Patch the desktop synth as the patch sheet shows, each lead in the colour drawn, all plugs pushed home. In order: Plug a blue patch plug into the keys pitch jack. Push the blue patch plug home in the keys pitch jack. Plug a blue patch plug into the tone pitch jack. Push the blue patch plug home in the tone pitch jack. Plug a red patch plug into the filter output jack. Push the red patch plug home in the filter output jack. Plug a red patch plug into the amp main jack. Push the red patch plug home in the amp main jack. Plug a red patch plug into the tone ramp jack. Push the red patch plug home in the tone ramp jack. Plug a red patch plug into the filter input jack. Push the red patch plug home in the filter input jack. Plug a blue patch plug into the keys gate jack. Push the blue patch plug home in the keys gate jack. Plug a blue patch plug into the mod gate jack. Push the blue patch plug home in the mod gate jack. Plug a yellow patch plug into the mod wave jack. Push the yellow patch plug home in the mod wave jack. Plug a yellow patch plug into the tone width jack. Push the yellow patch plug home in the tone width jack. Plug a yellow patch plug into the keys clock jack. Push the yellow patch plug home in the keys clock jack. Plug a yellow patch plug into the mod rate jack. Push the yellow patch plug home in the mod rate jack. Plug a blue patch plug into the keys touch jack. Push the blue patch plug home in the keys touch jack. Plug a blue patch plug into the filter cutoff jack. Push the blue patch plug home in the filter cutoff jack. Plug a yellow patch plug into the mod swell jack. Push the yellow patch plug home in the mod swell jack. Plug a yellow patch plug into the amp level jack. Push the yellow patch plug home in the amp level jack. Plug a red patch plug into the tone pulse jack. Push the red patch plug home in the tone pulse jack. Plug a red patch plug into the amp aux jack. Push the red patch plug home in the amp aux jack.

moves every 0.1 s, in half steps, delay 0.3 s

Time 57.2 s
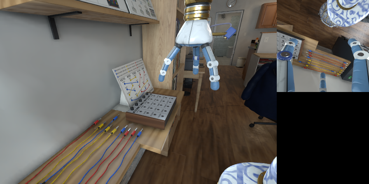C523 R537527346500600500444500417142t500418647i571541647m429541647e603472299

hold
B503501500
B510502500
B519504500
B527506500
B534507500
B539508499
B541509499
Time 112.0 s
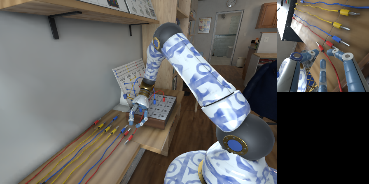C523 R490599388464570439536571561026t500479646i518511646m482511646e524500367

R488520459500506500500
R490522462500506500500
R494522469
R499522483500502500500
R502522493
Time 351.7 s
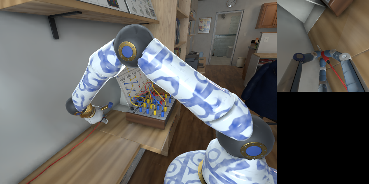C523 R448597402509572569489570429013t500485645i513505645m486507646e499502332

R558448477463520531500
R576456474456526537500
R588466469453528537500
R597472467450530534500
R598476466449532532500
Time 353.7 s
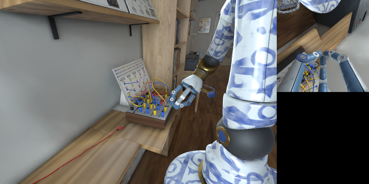C523 R542569384433569475429430497005t500489647i509505646m491505646e564474339

R540502609529514505500
R514506606529514505500
R485510598529512505500
R465522578522510503500
R457536559514508502500
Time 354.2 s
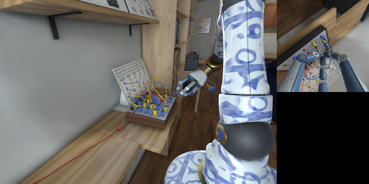C523 R552569414427569498432428488005t500489647i509505646m491505646e567481354

R468546537508506501500
R484548518
R495540507
R498526501
R500512500
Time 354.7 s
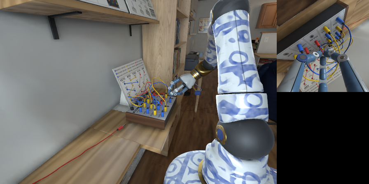C523 R544580428426567510433428483005t500489647i509505646m491505646e566486363

hold
hold
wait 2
R502498493t500494500i505503500m495503500
R509496485498498501500t500490500i509506500m491505500
R521494468494496499500t500491500i508505500
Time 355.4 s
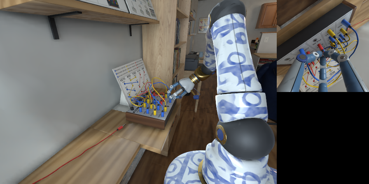C523 R544583428426567510432428483005t500489647i509505646m491505646e566487365

R529492452488494497500
R524490430479492496500
R512490415471488495500
R486492401466484496500
R464494393465484494500
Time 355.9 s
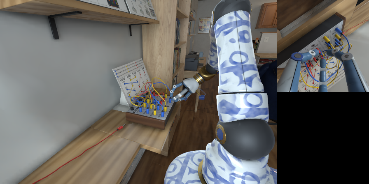C523 R549581415427569499432428488025t500479647i518511646m482510646e567484361

R448496388470484491500
R440496387475484487500
R438496391487484477500
R434496399501480469500
R423498421513476462500
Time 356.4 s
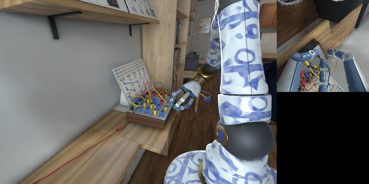C523 R540579388434570474428431498026t500479647i518511646m482510646e563478349

R413502451522472457500
R403504487528472458500
R396506513532472460500
R390510525536472462500
R391512527537472463500
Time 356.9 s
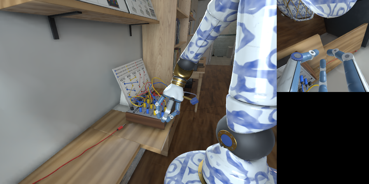C523 R519580371469592475411463472026t500479647i518511646m482510646e559472326

R393510526537474463500
R399510526539476462500
R403512525539476462500
R405514524540476461500
R410516525540476461500
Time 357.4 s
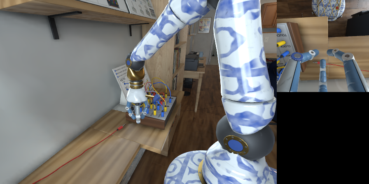C523 R492583379508600505417510445026t500479647i518511646m482510646e541476335

R416520523539478459500
R432530520536482462500
R451542515531484465500
R472552509523488474500
R489554506515494483500
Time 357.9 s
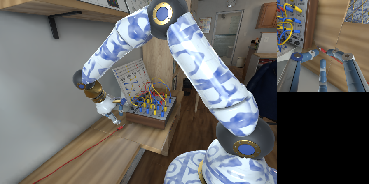C523 R469588385537583542442556441026t500479647i518511646m482510646e511492338

R501540504508496491500
R501526502
R503512500
hold
hold
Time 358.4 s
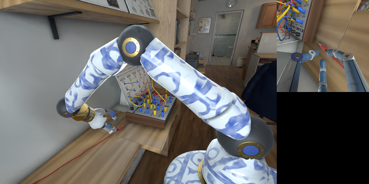C523 R465599387545571555455571445026t500479647i518511646m482510646e499503336

hold
hold
R507506512500502500500
R516512523
R519516531500504500500
R520518532
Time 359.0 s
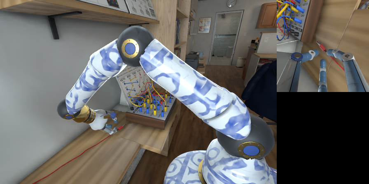C523 R466600389545571554455571446026t500479647i518511646m482510646e498504337

R518520526500502500500
R515520519500502500500
R507522509
R501522502
R500518500
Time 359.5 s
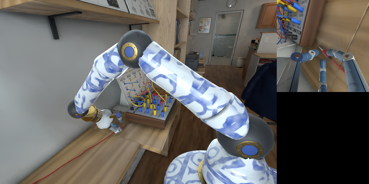C523 R470605395547571553453571447026t500479647i518511646m482510646e498506341

R500514500
Rm499502501
R501508502t500503500i499503501m501502501
Rt500508500i494500501m506500501
Rt500502500i499503501m501503501
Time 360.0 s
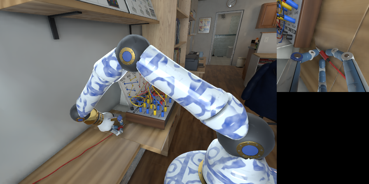C523 R470608395546571553453571447023t500479647i518507645m482507645e497508341

Rt500503498i496501499m504501499
Rt500503498i496501499m504501499
Rm504501500
Rt500502500
Ri497502500
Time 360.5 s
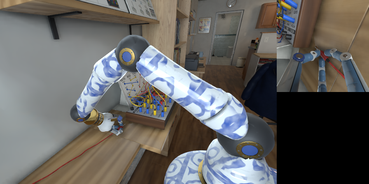C523 R470609395546571553453571447012t500486645i514504644m487504644e497508341

hold
R503500500
R503498500
hold
R500496500
R500486500
R500472500
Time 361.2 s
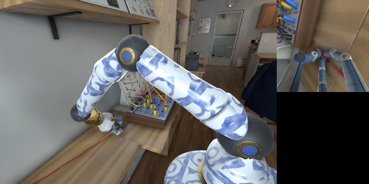C523 R471609395547571553453571447012t500487645i513505645m487505646e497508341

R500458500
R500454500
R502472499
R502490499
hold
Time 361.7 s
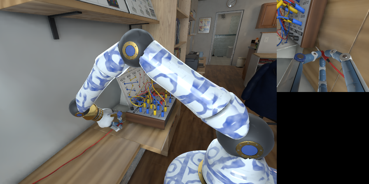C523 R470601395546571553453571447012t500487645i513506645m487506646e500503340

hold
hold
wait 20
R500492500
R500482500498500501500
R503468500493504508500
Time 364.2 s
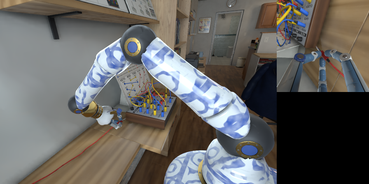C523 R471599395547571553453571447012t500487645i513506645m487506646e500503340

R507454499490508516500
R520446497484512525500
R534446488476518531500
R552456482472522535500
R567464475468524537500
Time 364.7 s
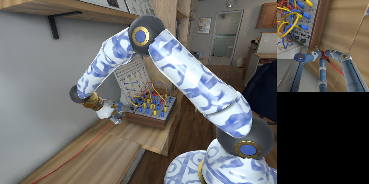C523 R472590395540580545443561445012t500487645i513506645m487506646e510494341

R578470470467528539500
R582472469466530537500
R585474469463530537500
R589474468463530537500
R592474466464530536500
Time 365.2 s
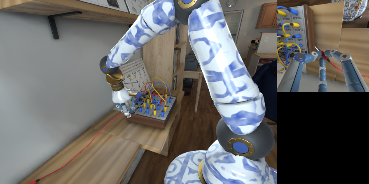C523 R490581387516598513416520450012t500487645i514506645m487506646e537478338

R593474463463532534500
R594472462463532534500
R600472462464534536500
R601474469464534536500
R594478484466532534500
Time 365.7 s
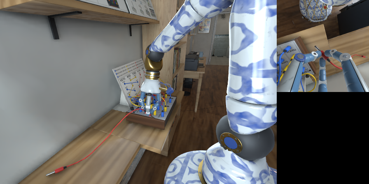C523 R513574376481596481405477478012t500487645i513506645m487506646e557472325

R587484513472530535500
R577490544478526533500
R566496575488520527500
R562500599502516522500
R558502607515514513500
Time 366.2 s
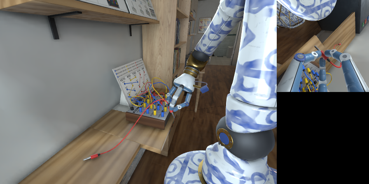C523 R537568376444577469417446515012t500487645i513506645m487506646e562472330

R554500605523512507500
R543500603531512504500
R528504600534514504500
R501508596532514502500
R478512588530512502500
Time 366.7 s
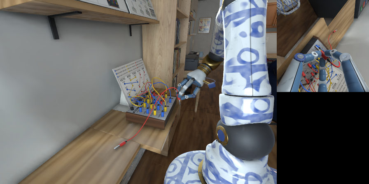C523 R551568405432572487427434515012t500487645i513506645m487506646e565478350

R462524571521510501500
R460538552514508502500
R471548531
R485548514
R494536505
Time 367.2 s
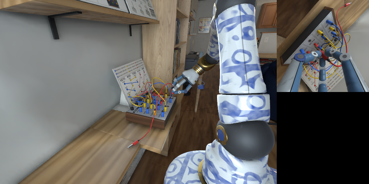C523 R546573426430571509429429507012t500487645i513506645m487506646e565483358

R497522500
R499510498
hold
hold
hold
